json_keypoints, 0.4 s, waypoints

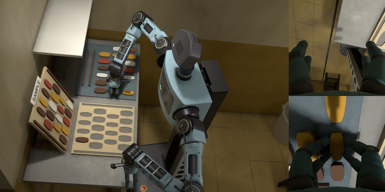R 300 -334 26, 0 0 -100, 23 97 0, 25, tips 19 -21 131, 19 20 132, -19 21 132, -19 -21 132. L 322 271 171, 0 0 -100, 0 -100 0, 112, tips 19 66 131, 19 -66 131, -19 -66 131, -19 66 131. Base. Camera 524 830 1628, -20 -55 -81, -97 20 11
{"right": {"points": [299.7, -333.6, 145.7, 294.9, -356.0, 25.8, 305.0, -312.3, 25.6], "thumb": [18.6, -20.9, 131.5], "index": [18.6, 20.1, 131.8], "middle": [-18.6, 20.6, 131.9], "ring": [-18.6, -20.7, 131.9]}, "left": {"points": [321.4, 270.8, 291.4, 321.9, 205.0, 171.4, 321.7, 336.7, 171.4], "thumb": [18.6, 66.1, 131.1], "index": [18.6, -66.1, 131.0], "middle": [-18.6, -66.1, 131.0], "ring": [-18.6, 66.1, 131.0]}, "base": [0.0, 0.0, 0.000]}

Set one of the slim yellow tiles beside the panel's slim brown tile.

{"right": {"points": [301.0, -331.9, 162.1, 298.1, -346.2, 42.1, 304.5, -318.7, 42.0], "thumb": [18.6, -14.3, 129.4], "index": [18.6, 9.2, 127.9], "middle": [-18.6, 9.0, 127.8], "ring": [-18.6, -9.1, 127.8]}, "left": {"points": [321.3, 270.9, 291.4, 321.8, 204.9, 171.6, 321.7, 336.6, 171.3]}, "base": [-0.1, -0.2, 0.000]}
